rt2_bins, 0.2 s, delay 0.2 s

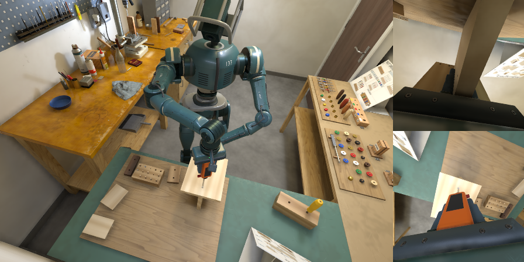R 593 -126 327, 3 -2 -100, 13 -99 2, 42. L 498 -86 115, 92 -39 3, 39 92 0, 18. Base. Camera 976 -255 978, -66 14 -74, 15 99 5

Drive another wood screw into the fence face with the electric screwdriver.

0 128 128 128 128 128 128 181 128 128 128 128 128 128 253 128 128 128
